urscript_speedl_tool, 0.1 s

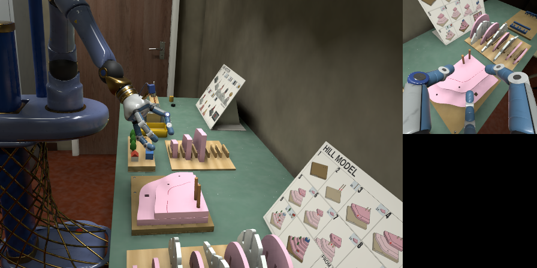R -90 391 934, 65 62 -44, -74 39 -55, 66, tips 0 -41 146, 35 20 147, -36 20 147. Base. Camera 617, 3 36 93, 100 -9 0

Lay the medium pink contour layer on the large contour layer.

speedl(in_tool([-0.074, -0.089, -0.033, -0.12, -0.29, -0.22]), a=5)
rq_move(145)
set_thumb([0.000, 0.024, 0.000])
set_index([-0.028, -0.016, 0.002])
set_middle([0.042, -0.019, -0.009])
set_base([0.000, 0.000, 0.00])
